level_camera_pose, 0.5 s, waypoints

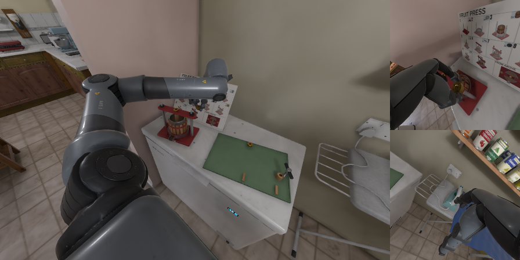R 586 226 -47, 0 100 0, 67 0 75, 96, tips 17 -13 122, 29 106 123, 6 107 125, -18 107 121. L 17 359 545, 1 100 -1, 68 -1 -73, 10, tips 17 -31 123, 26 -70 125, 6 -45 63, -14 -43 56. Base. Head 42 43. Camera 590, 0 69 73, 100 0 0
R646556238500600500567500575096t500500500i500500500m500500500r500500500 L504590386501600499568499427010t500500500i500500500m500500500r500500500 B500500500 E500500

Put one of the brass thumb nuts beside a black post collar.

L495591388501600499572499431000t503486496i499514496
